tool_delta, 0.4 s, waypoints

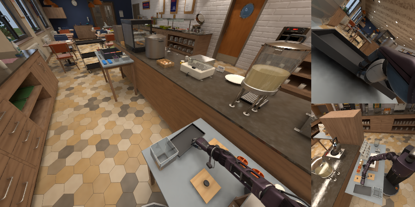R 254 668 352, -25 88 40, -49 -47 74, 0, tips 12 34 103, 20 44 106, 6 45 105, -8 33 50, -18 34 44. Base. Head 10 41. Camera 721, 0 65 76, 100 0 0

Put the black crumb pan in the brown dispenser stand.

R500502496500501500500t507538473i494477487m497480486r500501499l500500500 B500500500
